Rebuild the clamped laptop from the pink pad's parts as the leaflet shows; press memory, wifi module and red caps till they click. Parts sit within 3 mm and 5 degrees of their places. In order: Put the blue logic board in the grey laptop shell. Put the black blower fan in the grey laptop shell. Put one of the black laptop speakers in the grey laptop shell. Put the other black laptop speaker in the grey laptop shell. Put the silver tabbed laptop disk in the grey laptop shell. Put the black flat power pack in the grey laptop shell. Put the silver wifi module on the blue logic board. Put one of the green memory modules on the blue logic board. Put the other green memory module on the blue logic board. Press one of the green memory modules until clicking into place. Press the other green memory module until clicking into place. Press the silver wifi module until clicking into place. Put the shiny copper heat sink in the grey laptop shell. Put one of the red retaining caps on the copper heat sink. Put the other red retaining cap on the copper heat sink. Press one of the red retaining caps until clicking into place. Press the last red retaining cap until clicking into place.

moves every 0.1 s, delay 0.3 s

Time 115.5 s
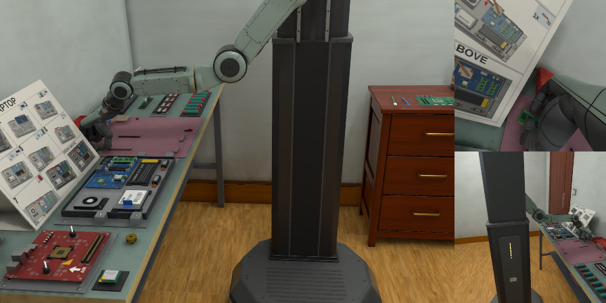C525 R386656604500600500408500540005t522539629i524575630m508552590r487549580e501584591

R500485500t500503500
R500490500t500503500
hold
Rt500503500
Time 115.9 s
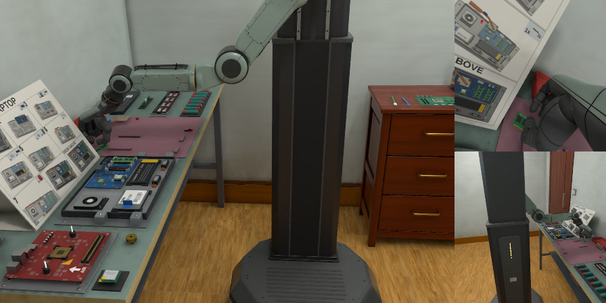C525 R386650604500600500408499540001t522543629i524575630m508552590r487549580e502585591

Rt500503500
R500499500t500503500
Rt500499500i500497500
R501498504t500490500i500501500
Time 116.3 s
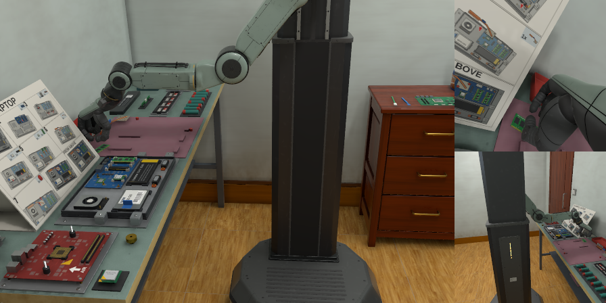C525 R386649604500600500408500540000t523546629i524575630m508552590r487549580e502585591

R504496509499500500500t499486500i499505500
R504496509t500486500i499508500
Rt500488502i499509500
R501500501500501499500t500493500
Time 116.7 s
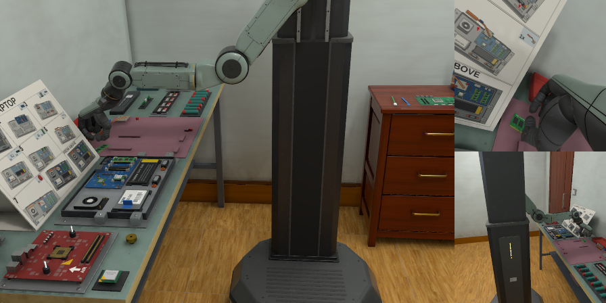C525 R387648605500600500408500540002t523542629i524574630m508552590r487549580e502585591

hold
R500500500500500500500
R500499500
Re500506500
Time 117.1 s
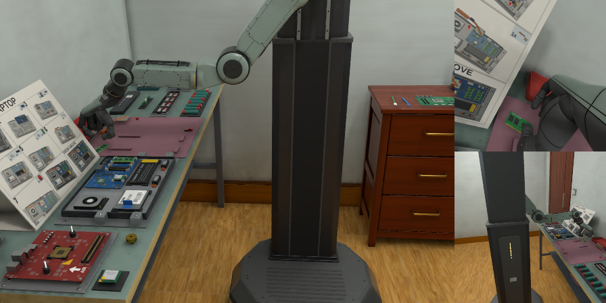C525 R388647607500600499409500541021t522528629i523584631m508552590r487549580e503585593

R500499500e500512500
Re500515500
Re500514500
R500500500e499511500
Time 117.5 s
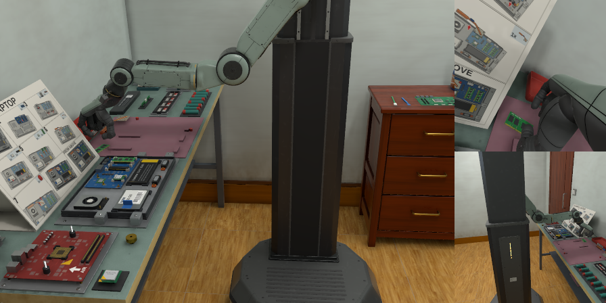C525 R388647607500600499409500541021t522528629i523585631m508552590r487549580e503586593

Re499507500
hold
hold
hold
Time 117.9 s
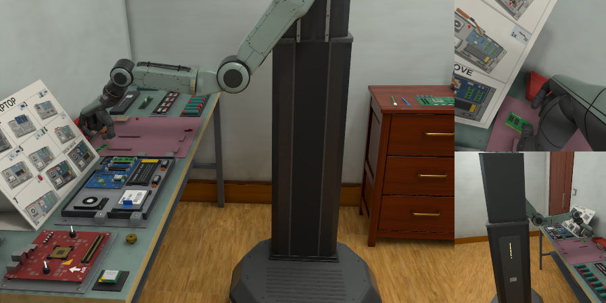C525 R388647607500600499409500541021t522528629i523585631m508552590r487549580e503592593

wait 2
R499508496
R498515492
R498518492
R498517495501500500500
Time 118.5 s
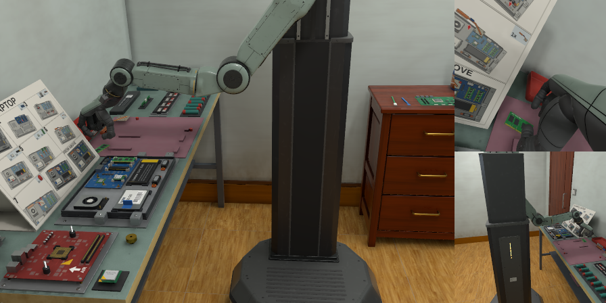C525 R388647607500600499409500541021t522528629i523585631m508552590r487549580e503593593

R500512498
R500506499
R501505500
R500504500
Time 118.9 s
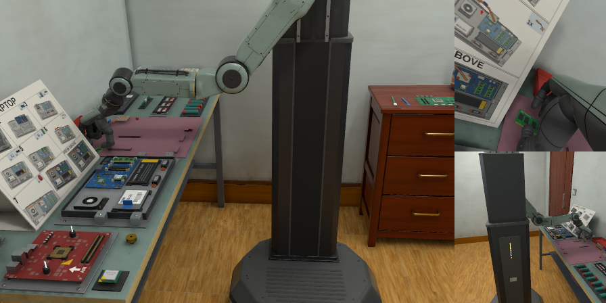C525 R387654604501600500409501541022t522528629i523585631m508552590r487549580e502592591

R500502500
hold
hold
R500500500t500504500i500497500
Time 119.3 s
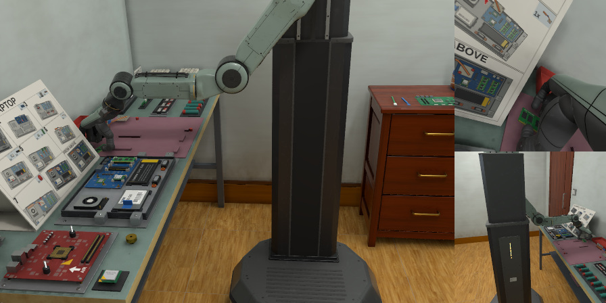C525 R387657604500600500409500541021t522528629i523584630m508552590r487549580e502592591

R501499500t500505500i500495500
hold
R500499500t500503500i501495500
Ri501495500
Rt500502500
Rt499502500i500496501
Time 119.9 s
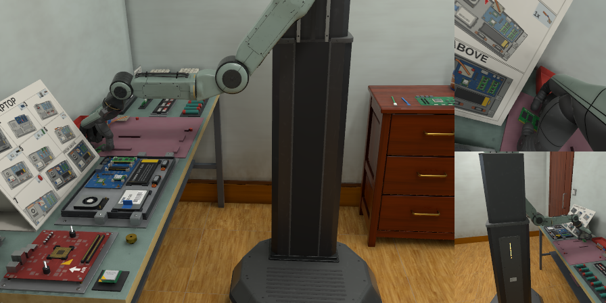C525 R387657604500600500409500541015t523532629i523580630m508552590r487549580e502592591

Rt499503500i500496501
Rt500504500i500501500
Rt500499499i500499499
R500498500t501501498i501496498m500500498r500500498
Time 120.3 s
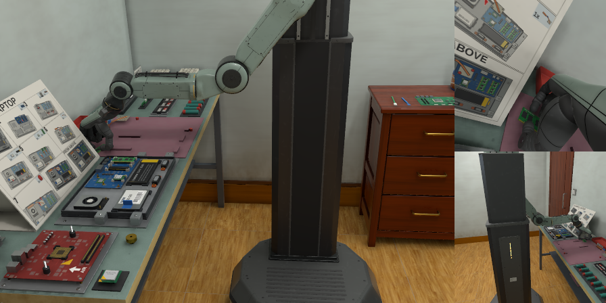C525 R387656604500600500409500540010t522535629i524575631m508552590r487549580e502592591

R500495500t501502499m500499496r500500496
R500491500t500500501i500500501m500500501r500500501
R501487500t500502501i500498501r500500502
R500484500t499504501i500496501
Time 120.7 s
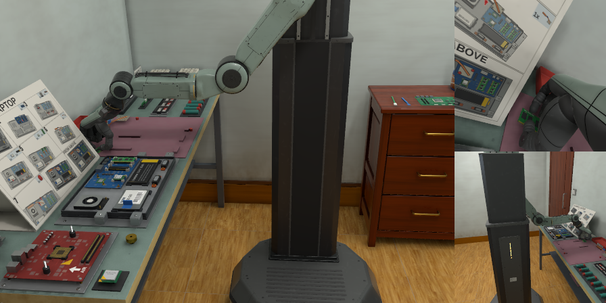C525 R387656604500600500409500540007t522536628i524573630m508552589r487549579e502592591

R500485500i500495500
R500490500t500505500i501495500
Rt500504500i500495500
Rt500504500i500496500
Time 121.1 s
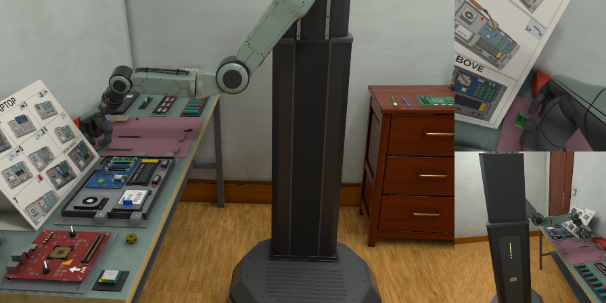C525 R387652604500600500409500541004t523538629i524570631m508552590r487549579e502593591

Rt500504500i500498500
Rt500500499i499505500
R500503499t500496500i499508500
R500505498500499500500t500492500i499511500
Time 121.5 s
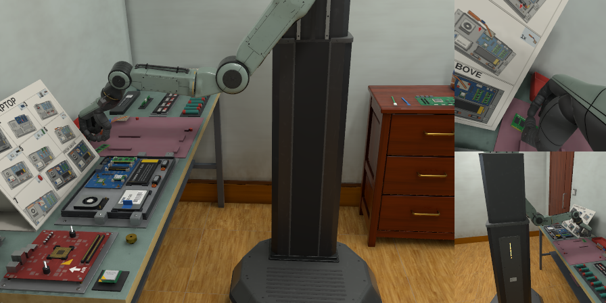C525 R387648604500600500409500540000t522545629i525563631m508552590r487549580e502592591

R500506497t500490500i499511499
R500506498500499500500t500489500i499511500
R500506498t500489502i498510500
R500506498500499500500t500493501i499506500
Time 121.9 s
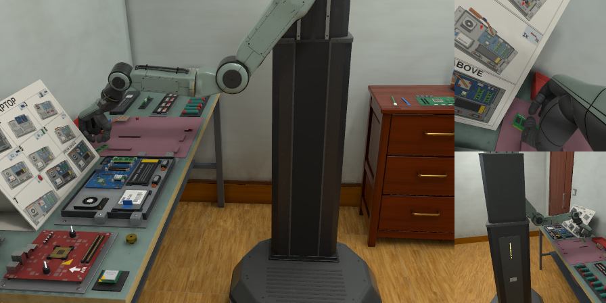C525 R387650603500600500408500540001t522542629i524571631m508552590r487549580e502592591

R500506498t500497500
R500506499499499501500t500499499
R500506499499498501500
R501506500
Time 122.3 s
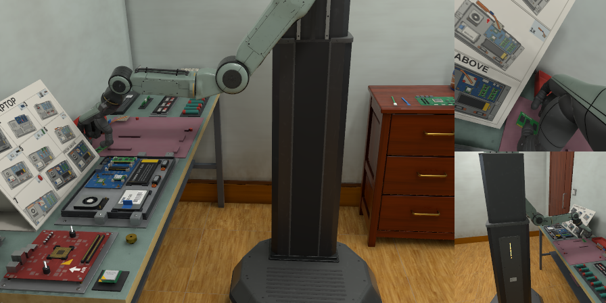C525 R387652602501600500408500539020t522529630i522584631m508552590r487549580e502592591

R501505500
R500505500
R500504500
R500503500
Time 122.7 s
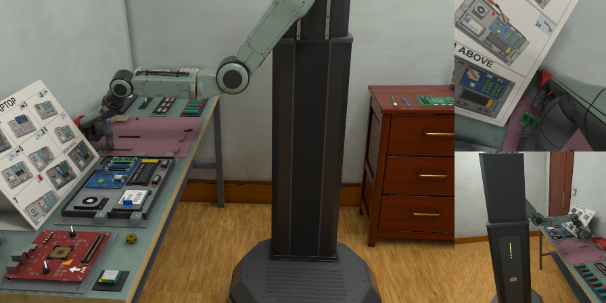C525 R387655602500600499407500537021t522528629i522584630m508552590r487549580e502593591

hold
hold
Rt500502500i500499501
Rt500505500i500496501
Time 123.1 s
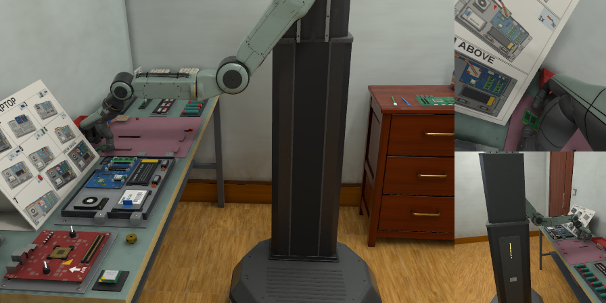C525 R386657602500600499407500537021t522528629i523584630m508552590r487549580e502593591

Ri500495501
R501502500i500495500
Rt500502500i501495500
Ri501495500
Rt500502500i501495500
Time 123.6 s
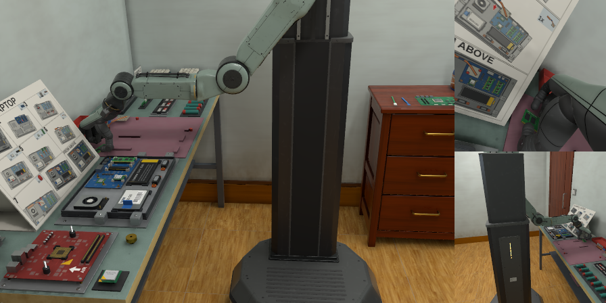C525 R386657602499600499407500537017t522531629i523583631m508552590r487549580e502593591

Rt500498500i500499500
Rt500501499i500498499m500500498r500500499
Rt500503499i500497499m500499496r500500496
hold
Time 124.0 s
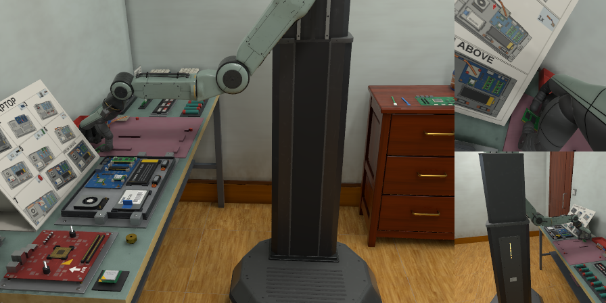C525 R386657602499600499407500537011t522534629i524576630m508552590r487549580e502593591

Ri501496499m500500496r500500496
Rm500500496r500500497
R500499500m500500496r500500497
R500496500m500500496r500501497
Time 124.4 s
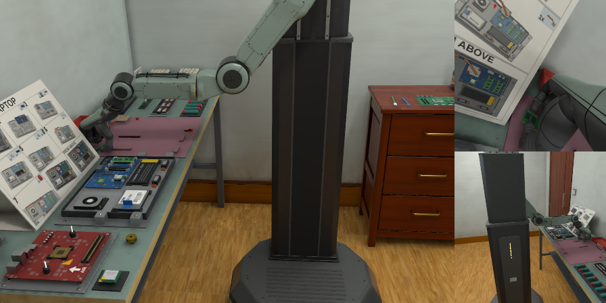C525 R387657602500600499407500537010t522534629i524576630m508552586r487549576e502593591

R500491500
R500487500t500504498i500496499m500501497r500501497
R500484500
R500484500
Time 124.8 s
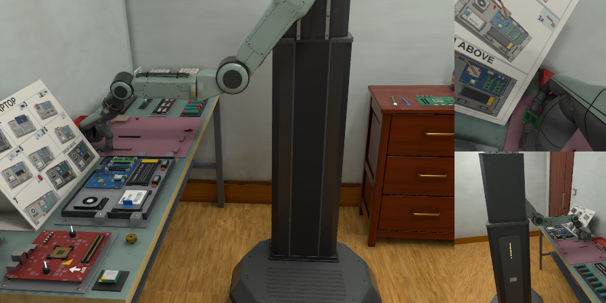C525 R387656602500600499407500537010t522534629i524576630m508552581r487549572e502593591

R500490500
hold
hold
R509493493501505500500
